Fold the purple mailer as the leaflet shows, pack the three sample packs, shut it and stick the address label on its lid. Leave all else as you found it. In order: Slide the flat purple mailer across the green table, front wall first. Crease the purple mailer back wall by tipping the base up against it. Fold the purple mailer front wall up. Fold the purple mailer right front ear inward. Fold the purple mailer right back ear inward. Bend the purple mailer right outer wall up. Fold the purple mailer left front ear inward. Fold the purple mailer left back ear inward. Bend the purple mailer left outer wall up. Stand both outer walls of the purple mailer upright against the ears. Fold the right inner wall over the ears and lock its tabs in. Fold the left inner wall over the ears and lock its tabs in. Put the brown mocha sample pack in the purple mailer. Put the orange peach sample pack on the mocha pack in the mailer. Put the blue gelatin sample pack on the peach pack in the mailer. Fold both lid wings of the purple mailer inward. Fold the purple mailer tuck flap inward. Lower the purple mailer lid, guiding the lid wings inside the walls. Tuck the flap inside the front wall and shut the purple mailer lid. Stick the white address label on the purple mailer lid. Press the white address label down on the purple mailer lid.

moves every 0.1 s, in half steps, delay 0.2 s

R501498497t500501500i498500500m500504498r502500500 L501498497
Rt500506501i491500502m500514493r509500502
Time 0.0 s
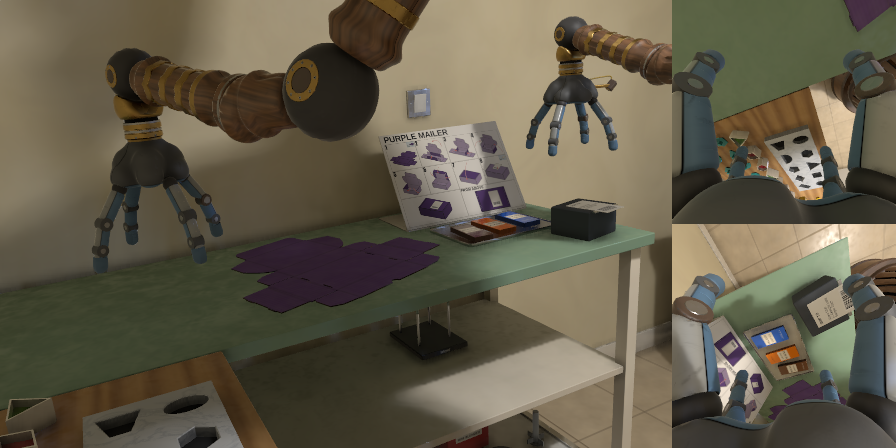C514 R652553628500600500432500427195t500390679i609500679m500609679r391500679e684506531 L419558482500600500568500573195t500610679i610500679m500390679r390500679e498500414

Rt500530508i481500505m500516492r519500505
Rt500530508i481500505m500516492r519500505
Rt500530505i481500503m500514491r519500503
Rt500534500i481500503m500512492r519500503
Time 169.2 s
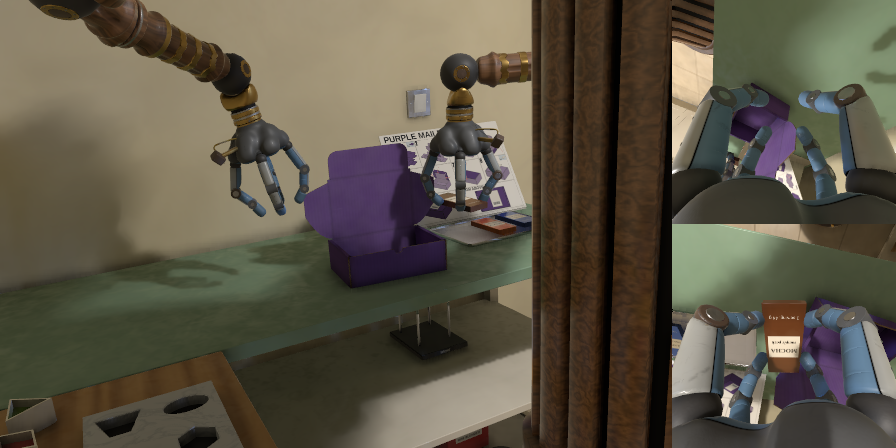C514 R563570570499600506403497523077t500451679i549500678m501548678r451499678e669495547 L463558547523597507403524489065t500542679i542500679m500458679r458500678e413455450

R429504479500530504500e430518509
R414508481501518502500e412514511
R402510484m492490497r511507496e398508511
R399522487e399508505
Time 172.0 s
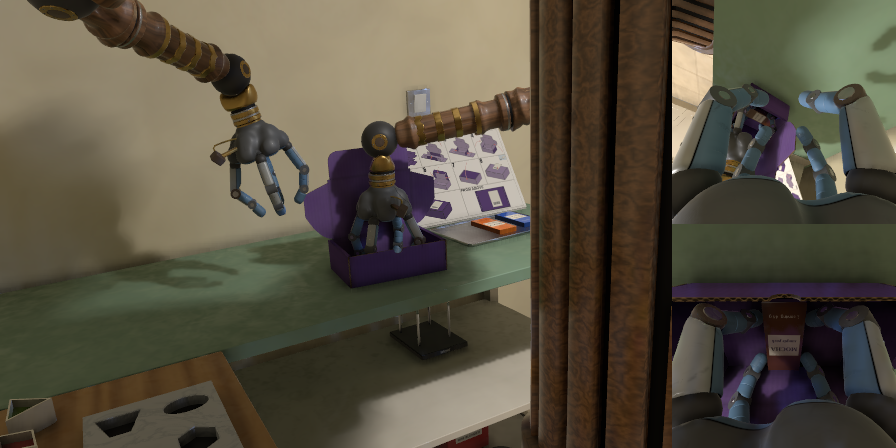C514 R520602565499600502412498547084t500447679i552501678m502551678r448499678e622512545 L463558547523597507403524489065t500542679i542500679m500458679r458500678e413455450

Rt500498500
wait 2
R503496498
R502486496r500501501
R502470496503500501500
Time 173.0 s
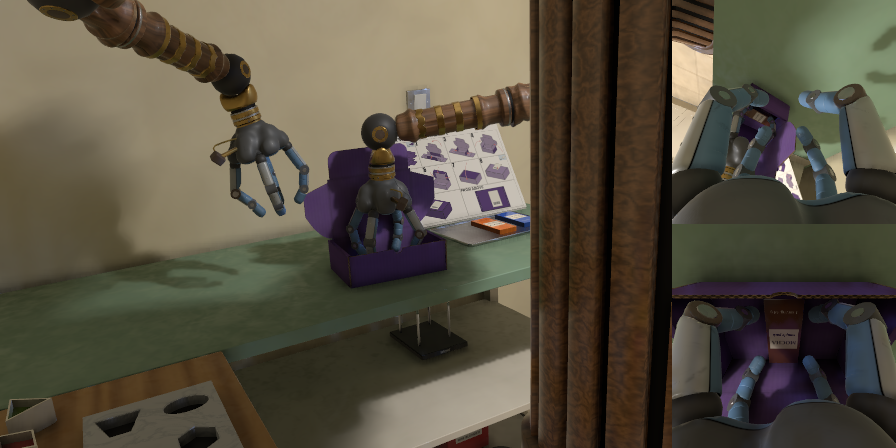C514 R520597565499600504412497547098t500441679i559500678m501559678r441500679e623510546 L463558547523597507403524489065t500542679i542500679m500458679r458500678e413455450

R559420495503500501500e557472515
R580434499e573478510
R595454503e585486503
R602474508499498498500e590492497
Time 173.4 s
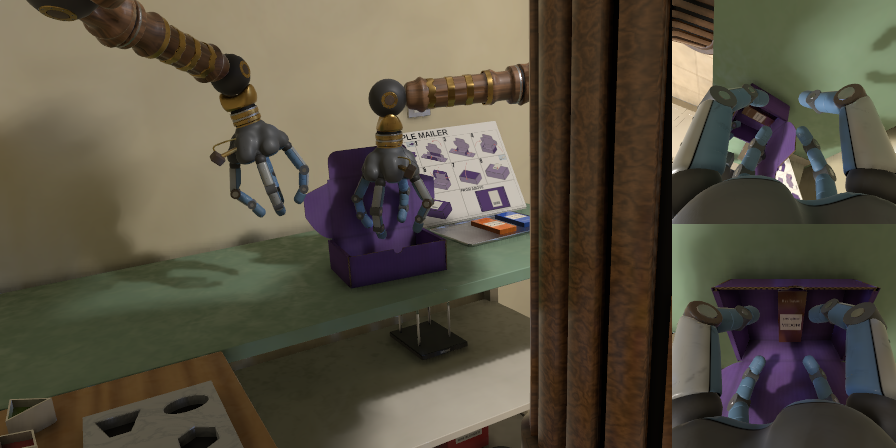C514 R526578564498600507412495547098t500441679i559500678m501559678r441501679e632502550 L463558547524597507404524489065t500542679i542500679m500458679r458500678e413455450

R601488513499494498500e587494492
R593492516499486498500e579490490
R582492516498476497500e568484492
R572494516498468497500e555480493
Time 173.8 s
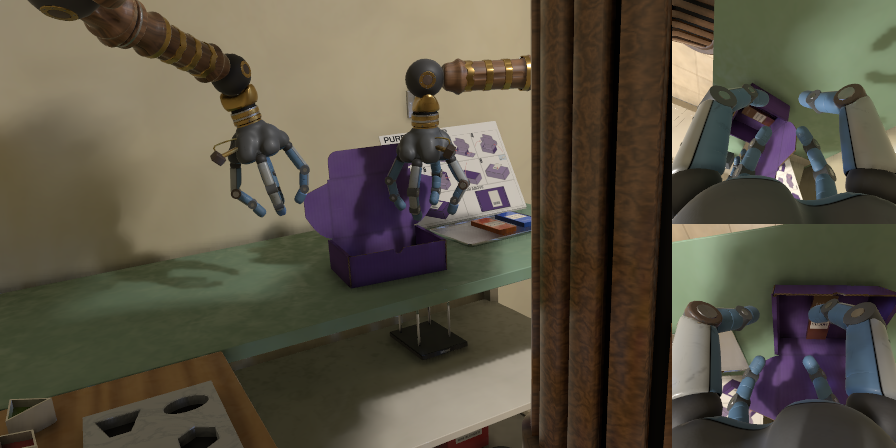C514 R547571566498600507411494545098t500441679i559500678m501559678r441501679e653500549 L463558547523597507403524489065t500542679i542500679m500458679r458500678e413455450

R566494517498464497500e551476494
R564496518500462496500
R568498521500466496500
R570500524499472498500
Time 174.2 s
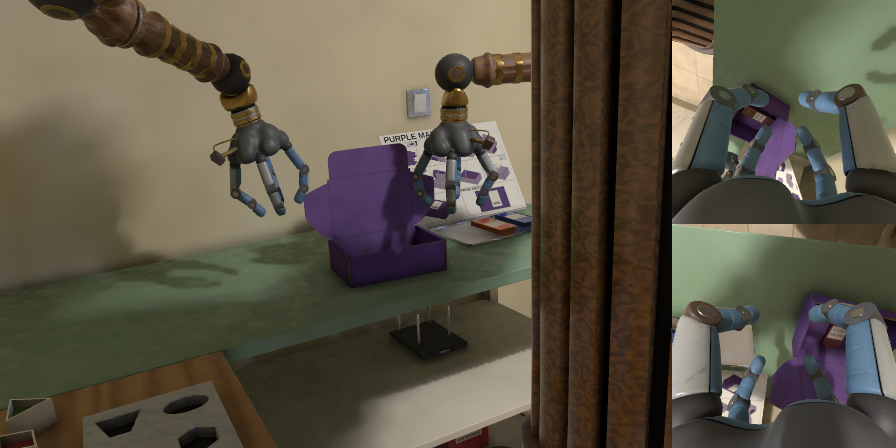C514 R561570569498600506404496527098t500441679i559500678m501559678r441501679e668496547 L463558547523597507404524489065t500542679i542500679m500458679r458500678e413455450

R583502530497490499500e558488479
R595506537497510499500e559494474
R589508554497520499500e545498478
R574508571496524498500e523498488
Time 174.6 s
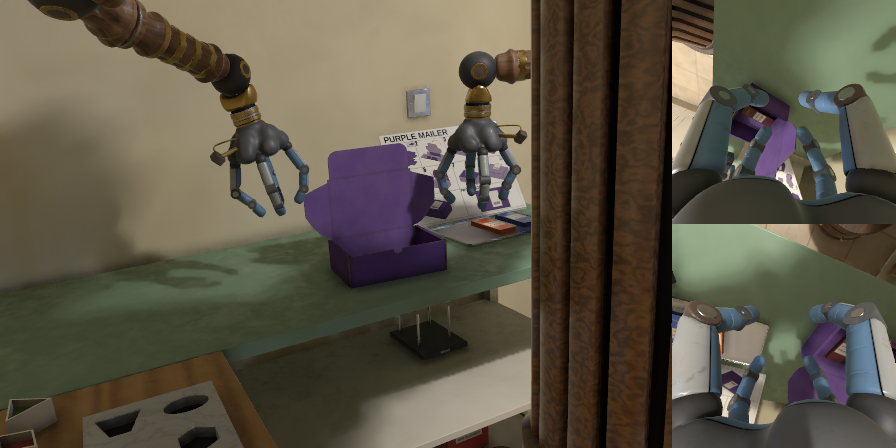C514 R578570575498600505400498505098t500441679i559500678m501559678r441501679e680492543 L463558547523597507404524489065t500542679i542500679m500458679r458500678e413455450

R553508587496524498500e497498502
R531508597497524499500e472498516
R504506599497522499500e446496530
R484506598499518498500e427494538
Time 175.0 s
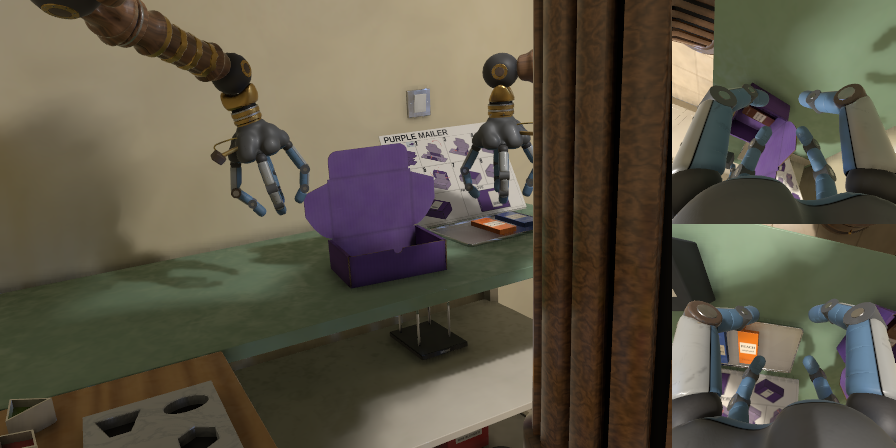C514 R595572590500600502402499521098t500441679i559500678m501559678r441501679e687492540 L463558547523597507403524489065t500542679i542500679m500458679r458500678e413455450

R486514592502512499500e425500534
R500524585502508499500e434504523
R515534576e446508516
R525540565e454514510
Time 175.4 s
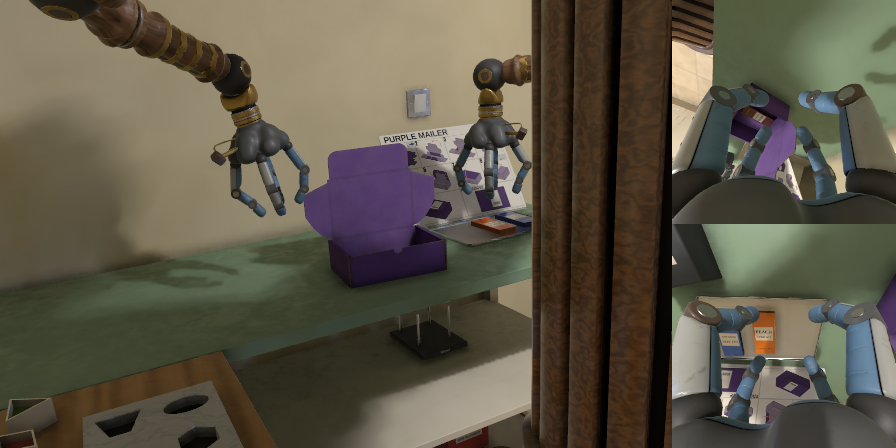C514 R594574612500600499406500534098t500441679i559500678m501559678r441501679e675491546 L463558548523597507403524489065t500542679i542500679m500458679r458500678e413455450

R523534547e466512506
R515522531
hold
R501500502
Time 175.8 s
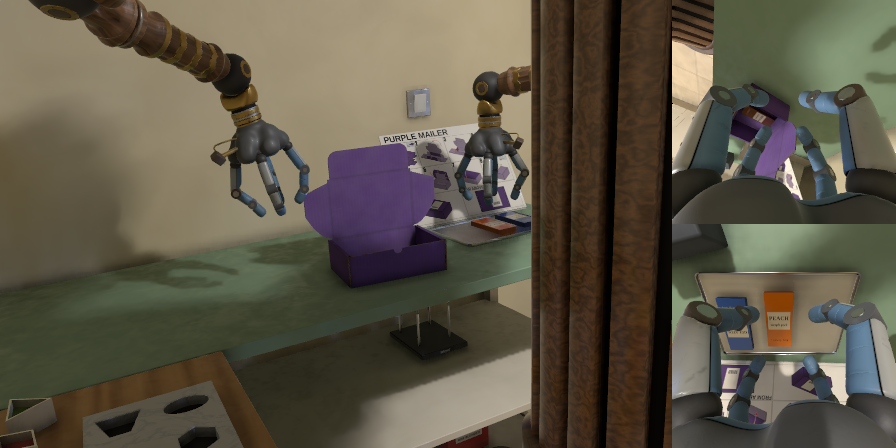C514 R598582626500600498407501536098t500441679i559500678m501559678r441501679e666493549 L463558547523597507403524489065t500542679i542500679m500458679r458500678e413455449

hold
hold
R502508496
R502520496
